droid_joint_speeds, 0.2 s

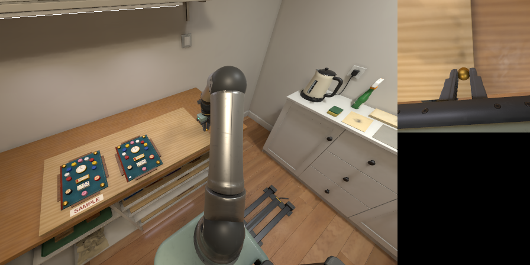R joints 37 40 8 93 -7 47 -27, 517 -297 64, 0 0 -100, 0 -100 0, 19. Torso joints 487. Base. Camera 0 105 700, 58 -39 -72, -56 -83 0

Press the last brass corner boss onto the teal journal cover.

[-0.28, -0.28, 0.01, 0.44, 0.02, -0.16, 0.31, 1.00, 0.000, 0.000, 0.000, 0.00]
